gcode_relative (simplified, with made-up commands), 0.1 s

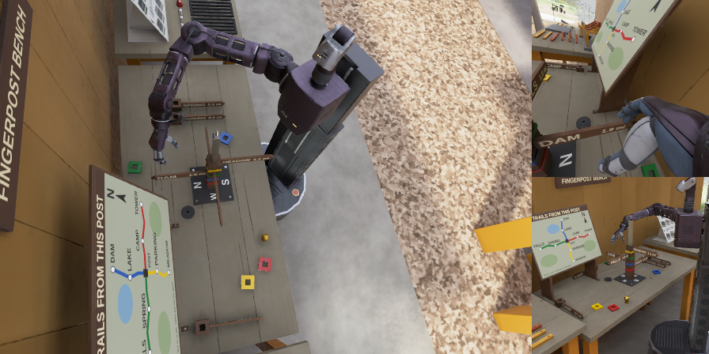R 538 -186 245, -18 35 -92, 94 35 -5, 65, tips 13 0 104, 20 78 105, 5 78 105, -8 34 55, -18 33 50. Base. Camera 741 280 1303, -38 -15 -91, -74 64 20

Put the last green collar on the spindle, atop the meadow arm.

G91 G1 X6.3 Y-10.6 Z-10.9 A-0.7 B0.0 C-3.8 S65.1
